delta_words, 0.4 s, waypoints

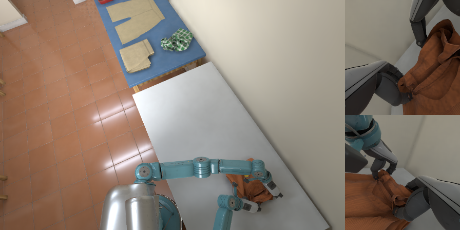R 280 1256 95, 29 91 30, 85 -10 -52, 31, tips 15 24 124, 21 70 125, 4 70 125. L 397 1255 151, 26 96 6, -59 10 80, 31, tips 15 -24 124, 21 -69 125, 4 -70 125. Base. Camera 2118, -11 88 46, 99 12 0

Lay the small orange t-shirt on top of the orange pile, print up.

R right 4 up 1 near 2 open 11t500494500i500506500m500506500 L right 3 near 3 tipaway 0 open 11t500505500i500494500m500494500 B500500500
